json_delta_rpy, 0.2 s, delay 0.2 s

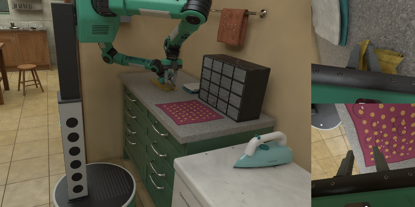R 414 -234 1100, 0 0 -100, 100 -7 0, 40. L 602 80 950, 67 -4 -74, -74 6 -67, 15. Base. Camera -186 -1394 1485, 38 85 -38, 92 -39 5

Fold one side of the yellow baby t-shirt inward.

{"left": {"position": {"x": -8.8, "y": 0.3, "z": 2.9}, "rotation": {"roll": -0.2, "pitch": 1.3, "yaw": 0.0}}}
